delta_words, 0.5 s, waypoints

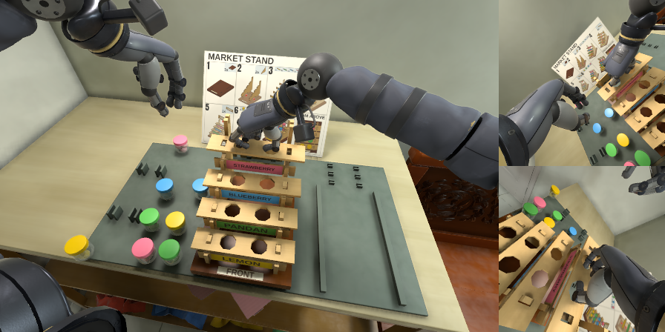R 15 381 420, 3 98 19, -99 0 15, 17, tips 17 24 107, 17 68 107, 6 45 63, -10 43 56, -22 42 51. L -141 234 375, 0 100 0, -37 0 -93, 13, tips 14 -33 124, 24 -61 125, 6 -61 125, -10 -40 66, -22 -39 59. Base. Head 22 46. Camera 1374, 0 72 69, 100 0 0

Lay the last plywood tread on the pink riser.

R down 11 away 5 tipnear 2 tipright 1 close 15t500507497i501492497m500500500r500500500l501499501 L open 1t500500500i500500500m500500501r500500499l500500500
